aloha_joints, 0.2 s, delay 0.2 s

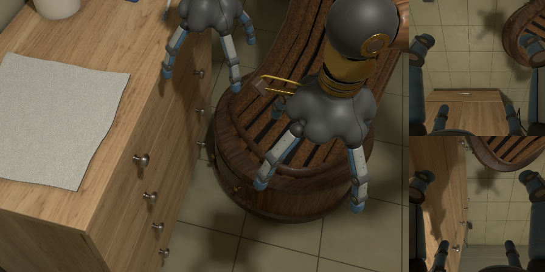R joints 52 -17 -82 107 -18 -104 -64, 400 74 167, 0 0 -100, 0 100 0, 195, tips 0 -110 179, 109 0 179, 0 109 179, -109 0 179. L joints -66 -44 64 123 39 -98 107, 399 432 224, 0 0 -100, 0 -100 0, 195, tips 0 110 179, 110 0 179, 0 -110 179, -110 0 179. Torso joints 532. Camera 755 694 837, -28 -52 -81, -87 49 -1
[-1.153, -0.760, 1.111, 2.155, 0.673, -1.715, 1.867, 1.00, 0.000, 0.110, 0.179, 0.110, 0.000, 0.179, 0.000, -0.110, 0.179, -0.110, 0.000, 0.179, 0.903, -0.299, -1.434, 1.871, -0.309, -1.816, -1.123, 1.00, 0.000, -0.110, 0.179, 0.109, 0.000, 0.179, 0.000, 0.109, 0.179, -0.109, 0.000, 0.179, 0.532]

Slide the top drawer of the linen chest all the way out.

[-1.095, -0.736, 1.086, 2.122, 0.700, -1.627, 1.825, 0.88, 0.000, 0.096, 0.179, 0.095, 0.000, 0.179, 0.000, -0.095, 0.179, -0.095, 0.000, 0.179, 0.864, -0.286, -1.406, 1.907, -0.276, -1.825, -1.094, 1.00, 0.000, -0.110, 0.179, 0.109, 0.000, 0.179, 0.000, 0.109, 0.179, -0.109, 0.000, 0.179, 0.531]
